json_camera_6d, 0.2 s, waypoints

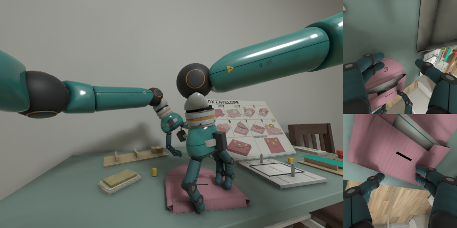R 88 166 257, 18 98 6, 77 -17 61, 66, tips 0 -42 142, 12 41 143, -12 42 143. L 64 128 472, 56 83 2, 82 -56 10, 65, tips 0 42 141, 12 -40 142, -12 -41 142. Base. Head 9 0. Camera 191, 0 -100 0
{"right": {"position": [0.088, 0.166, 0.257], "rotation": [-0.607, 0.064, 0.792, 0.775, -0.175, 0.608], "gripper": 0.066, "thumb": [0.000, -0.042, 0.142], "index": [0.012, 0.041, 0.143], "middle": [-0.012, 0.042, 0.143]}, "left": {"position": [0.064, 0.128, 0.472], "rotation": [-0.090, 0.039, 0.995, 0.823, -0.559, 0.097], "gripper": 0.065, "thumb": [0.000, 0.042, 0.141], "index": [0.012, -0.040, 0.142], "middle": [-0.012, -0.041, 0.142]}, "base": [0.000, 0.000, 0.000], "head": [0.155, 0.001]}

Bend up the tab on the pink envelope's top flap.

{"right": {"position": [0.086, 0.167, 0.267], "rotation": [-0.608, 0.064, 0.792, 0.775, -0.171, 0.609], "gripper": 0.066, "thumb": [0.000, -0.042, 0.142], "index": [0.012, 0.041, 0.143], "middle": [-0.012, 0.042, 0.143]}, "left": {"position": [0.064, 0.129, 0.472], "rotation": [-0.090, 0.040, 0.995, 0.823, -0.560, 0.097], "gripper": 0.065, "thumb": [0.000, 0.041, 0.141], "index": [0.012, -0.040, 0.142], "middle": [-0.012, -0.041, 0.142]}, "base": [0.000, 0.000, 0.000], "head": [0.153, 0.002]}
